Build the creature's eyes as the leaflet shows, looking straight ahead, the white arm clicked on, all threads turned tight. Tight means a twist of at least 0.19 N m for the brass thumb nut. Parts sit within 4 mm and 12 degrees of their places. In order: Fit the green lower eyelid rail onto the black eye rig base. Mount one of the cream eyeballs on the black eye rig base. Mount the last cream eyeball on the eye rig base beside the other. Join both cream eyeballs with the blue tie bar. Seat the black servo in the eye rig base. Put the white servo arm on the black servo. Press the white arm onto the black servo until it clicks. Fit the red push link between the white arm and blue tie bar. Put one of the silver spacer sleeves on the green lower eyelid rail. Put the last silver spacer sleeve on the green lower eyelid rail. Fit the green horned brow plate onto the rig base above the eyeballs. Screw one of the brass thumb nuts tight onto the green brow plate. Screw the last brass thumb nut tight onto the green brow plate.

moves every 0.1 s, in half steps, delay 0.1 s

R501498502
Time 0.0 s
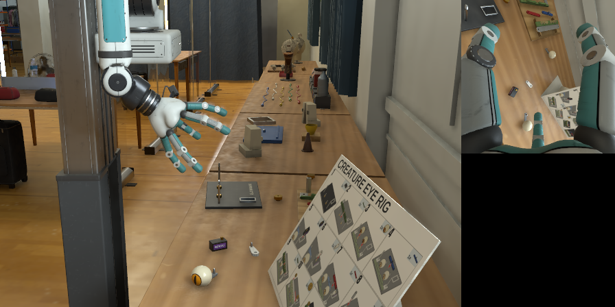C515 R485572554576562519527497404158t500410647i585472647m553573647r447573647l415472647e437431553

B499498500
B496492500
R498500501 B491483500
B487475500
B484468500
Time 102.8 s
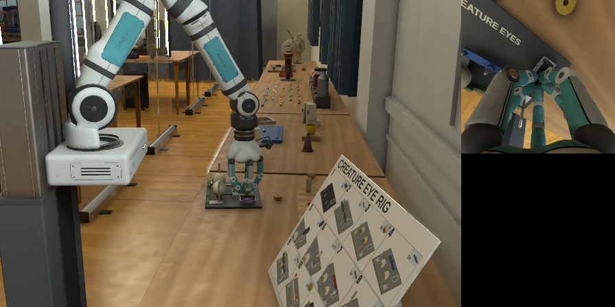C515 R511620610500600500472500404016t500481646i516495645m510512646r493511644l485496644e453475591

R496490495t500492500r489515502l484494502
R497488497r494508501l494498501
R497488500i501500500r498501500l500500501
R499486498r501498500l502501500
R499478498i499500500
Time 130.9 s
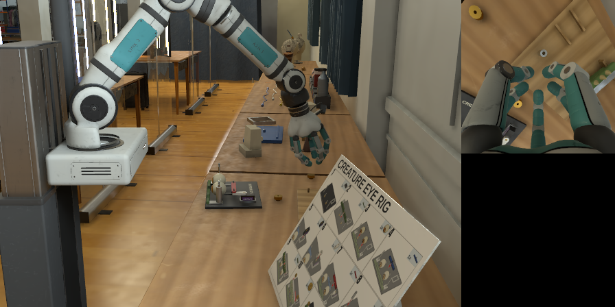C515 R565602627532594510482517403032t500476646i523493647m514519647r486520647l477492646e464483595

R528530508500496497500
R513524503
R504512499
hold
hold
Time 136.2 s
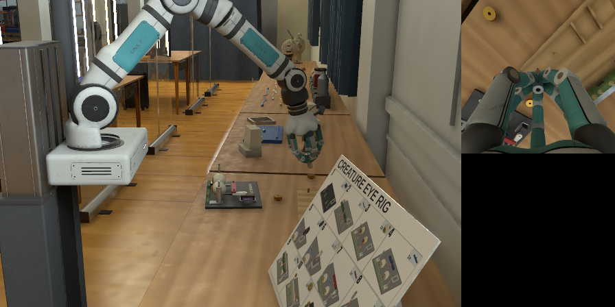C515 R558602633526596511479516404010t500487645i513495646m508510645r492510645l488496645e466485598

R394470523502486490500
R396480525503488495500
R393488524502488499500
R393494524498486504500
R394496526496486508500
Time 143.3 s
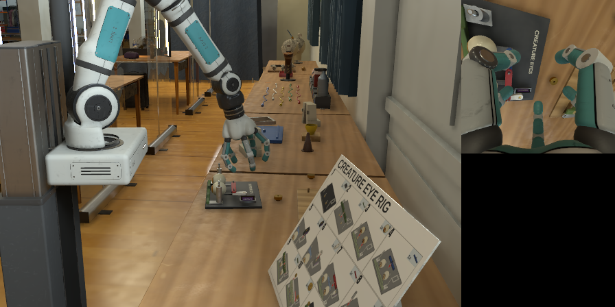C515 R515605630526596512577487437094t500445646i552483647m532544646r468544647l448483647e438469592

R551496452483448486500
R553496451481446487500
R553496451480446488500
R553496451478446489500
R553498451477446491500
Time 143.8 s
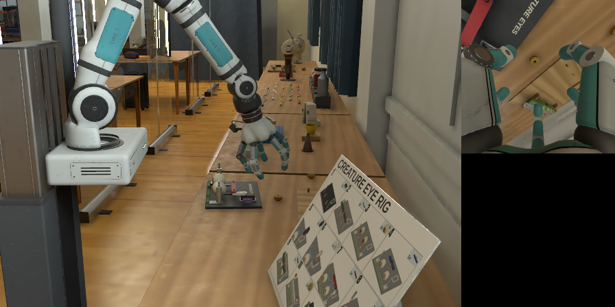C515 R530605617532594511594470486105t500439646i557482647m536549646r464549646l442482647e444470589

R553498451475446492500
R553498451476446494500
R554496450476446494500
R554498450476446494500
R553498451476448494500
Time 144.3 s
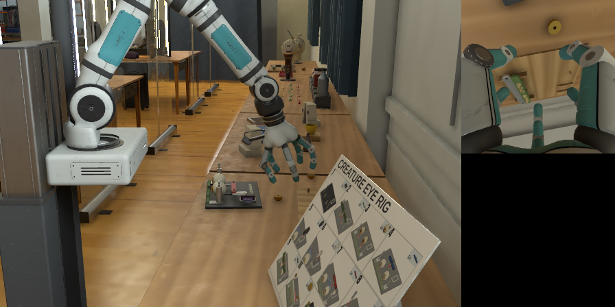C515 R546604604533594507585467542105t500439646i557482647m536549646r464549646l442482647e452474586

R554498452475448495500
R553498451476446496500
R553498451476446496500
R553496451476446496500
R553498451476446496500
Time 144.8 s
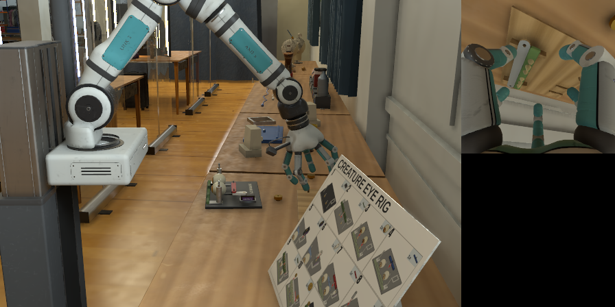C515 R561604590534594503550479584105t500439646i557482647m536549646r464549646l442482647e461479583

R554502452477448498500
R549514459480456498500
R544524469484466500500
R529528481492480499500
R515526493496492498500
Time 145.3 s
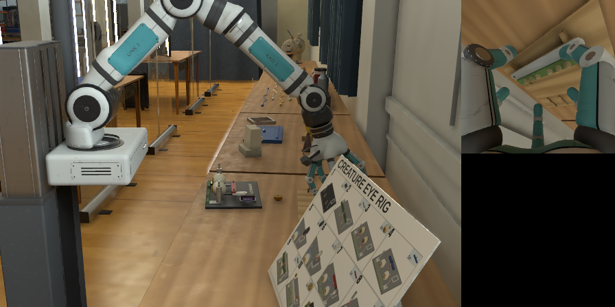C515 R575609580534594500512496599105t500439646i557482647m536549646r464549646l442482647e472487579

R506514498
hold
hold
hold
R500502500501500504500
R503508500501500510500
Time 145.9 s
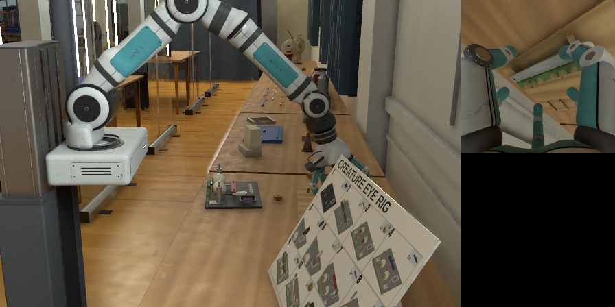C515 R576611579534594500510497599105t500439646i557482647m536549646r464549646l442482647e474489579

R506512498502500514500
R509516498503500519500
R512520498501500523500
R514524498500500526500
R512522498500500526500
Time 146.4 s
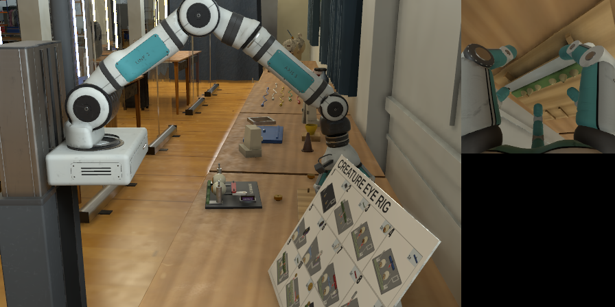C515 R579616579517599501510498599105t500439646i557482647m536549646r464549646l442482647e481497578

R509520498499500521500
R506522501502500514500
R503524500501500510500
R502518499
R502512499
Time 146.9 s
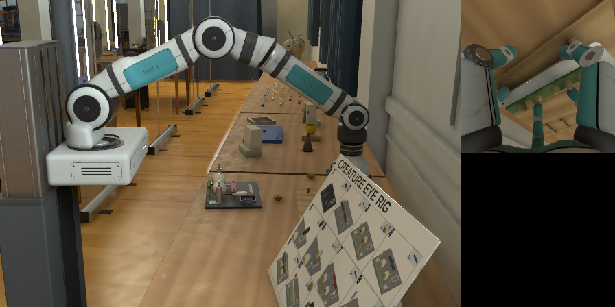C515 R581623580501600501511499599105t500439646i557482647m536549646r464549646l442482647e490510578

R499504498
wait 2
Rt500502500i498500500m499498500r501498500l502500500
Rt500506500i495501500m497495500r503496500l505501500
Rt500509500i492503500m495492501r505493500l508502500
Rt500511500i490504500m493491501r506491500l510503500
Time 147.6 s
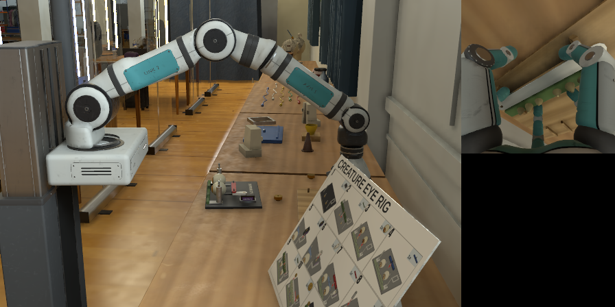C515 R581625580501600501511499599102t500441646i556482647m535548646r465547646l444482647e491512579

Rt500511500i489504500m493491500r507491500l511504500
Rt500511500i489504500m501501500r500501500l511504500
Rt500511500i489505500l511505500
Rt500511500i488506499l512506499
Rt500511500i488506499l512506499
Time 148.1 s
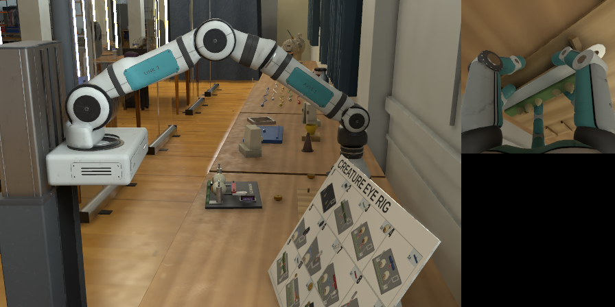C515 R581624580501600501511499599084t500458646i544484647m532545647r469545647l456484647e491512579

Rt500511500i488506500r499499500l512506500
Rt500505500i488506500m501499500l512506500
Rt500505500i489505499m501499500r498499500l508504499
Ri493504499l507504499
Rt500501500i495503498m500496500r500496500l505504498
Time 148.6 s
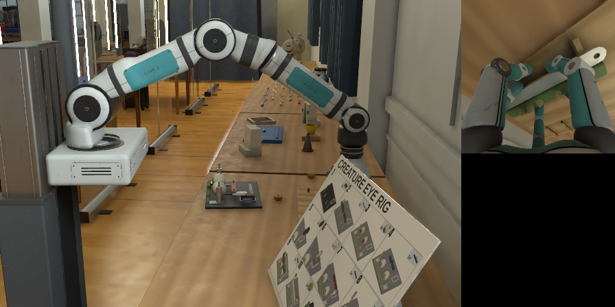C515 R581624580501600501511499599080t500471647i531488648m532548647r468548647l469488648e491512579

Rt500505498i490506495m495489499r505489499l512506495
Rt500510495i482508491m490482497r511481497l519508491
Rt500514492i478510487m486477494r514477494l523510487
Rt500510494i481510489l519511489
Rt500504498i486511492m488480495r512480495l514512491
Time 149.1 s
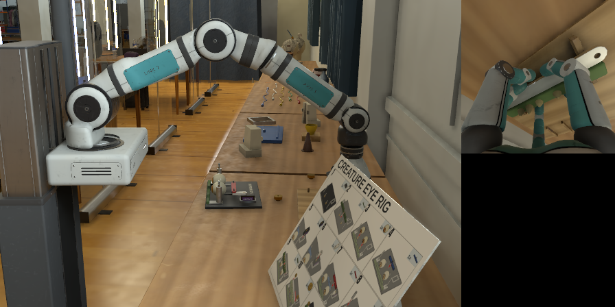C515 R581625580501600501511499599067t500483642i521487644m530545646r470544646l480487644e491512579

Rt500501500i490512494l510512494
Rr512480495
R499492498l509513494
R499484498i491512494
R496472498500500497500
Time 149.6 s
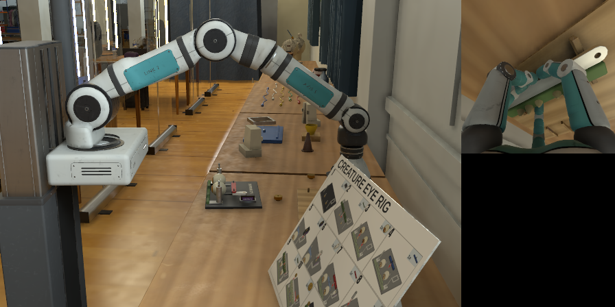C515 R581624580501600501511499599064t500485640i517486642m530544646r471544646l483486643e491512579

R493464498502500493500
R492458499501500489500
R490458498500500487500
R492466499500500487500
R493476498501500492500
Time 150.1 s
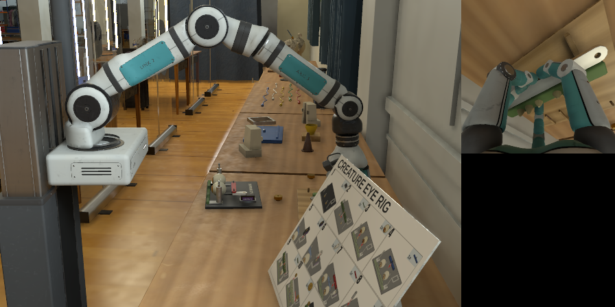C515 R580615580508600501511498599064t500485640i517486642m530544646r471544646l483486643e485503578

R496486498i492513494m488481495
Rl509514494
hold
hold
R487490506499492496500
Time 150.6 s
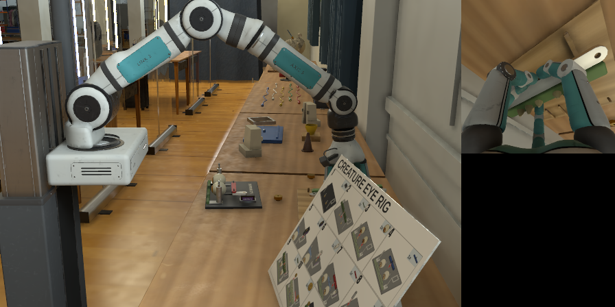C515 R579613580512599501510498599064t500485640i517486642m530544646r471544646l483486643e483499578

R472482513498484491500
R451472523498476488500
R437466531497468487500
R420460541494458484500i492513495
R403458549492450481500
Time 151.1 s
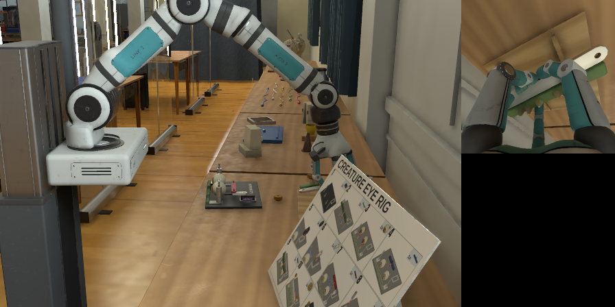C515 R570608585520598502492500600064t500485640i517486642m530544646r471544646l483486643e473488580

R397460554490446482500
R394468554488444486500t500502499i492514494
R394478554487444490500l509515493
R394486554486444493500
R394494557486442499500
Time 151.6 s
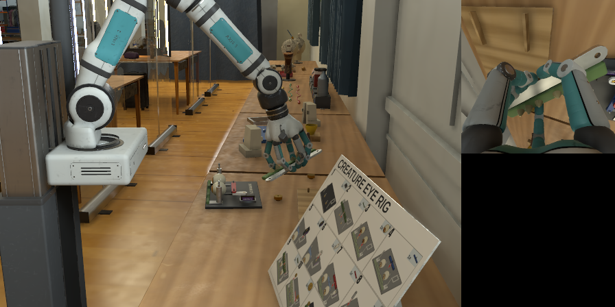C515 R543599600533594506445514582064t500485640i517487643m529544646r471544646l483486643e447471584

R395500556485442504500
R400504555486446512500
R404508551486448517500
R416512546485452523500i492514494l508515494
R427512540486458527500
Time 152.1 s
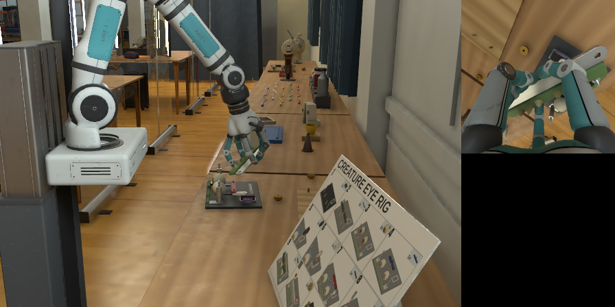C515 R515599615524597508410519540064t500485640i517487643m529544646r471544646l483487643e432466586

R434512537490462529500
R440514534492466528500
R451518528495472525500
R461520522497476521500
R475522513499486514500i492515494
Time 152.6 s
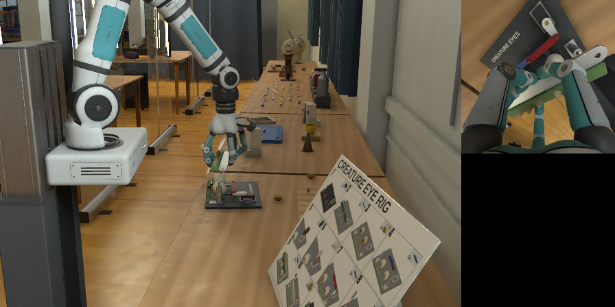C515 R496604625499600502400499505064t500485640i517487643m529544646r471544646l483487643e435468590

R487522506499494506500l508516493
R494514499
Rm488480495
hold
hold
